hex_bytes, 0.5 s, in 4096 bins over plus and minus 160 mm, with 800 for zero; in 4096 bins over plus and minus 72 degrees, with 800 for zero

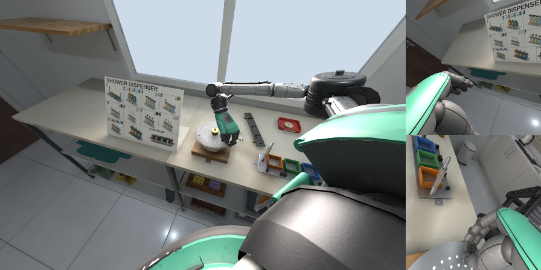R 119 445 395, 1 100 1, 51 0 -86, 16, tips 15 30 125, 24 60 126, 6 62 126, -10 40 66, -22 39 60. L -361 164 127, 0 100 0, 53 0 -85, 96, tips 15 12 123, 21 -106 124, 4 -106 125, -13 -107 122, -28 -104 102. Base. Head -32 45. Camera 555, 1 72 69, 100 -2 0

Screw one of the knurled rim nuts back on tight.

8028047FE8017FA8BCFE78238DD7C27F87CE7E07F47917D88018047C58068007C8800800800800800800000800800800800800800800800800800800800800800800800800800800800
